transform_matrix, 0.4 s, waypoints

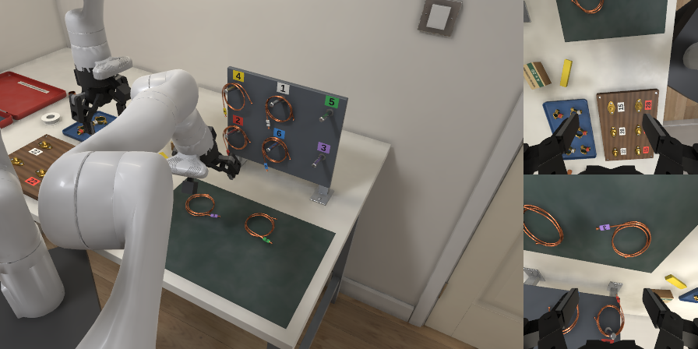R 473 380 109, 38 32 -87, -72 69 -6, 85. L 285 561 187, 0 0 -100, -87 -50 0, 85. Camera 205 -308 687, 39 68 -62, 88 -47 5
right matrix: -0.578 -0.723 0.378 0.473 -0.649 0.689 0.324 0.380 -0.495 -0.058 -0.867 0.109; gripper: 0.085
left matrix: 0.496 -0.868 -0.004 0.285 -0.868 -0.496 -0.003 0.561 0.001 0.005 -1.000 0.187; gripper: 0.085

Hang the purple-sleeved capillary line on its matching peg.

right matrix: -0.606 -0.759 0.241 0.442 -0.707 0.652 0.274 0.389 -0.365 -0.004 -0.931 0.067
left matrix: 0.490 -0.872 0.002 0.285 -0.872 -0.490 -0.006 0.561 0.006 0.001 -1.000 0.187
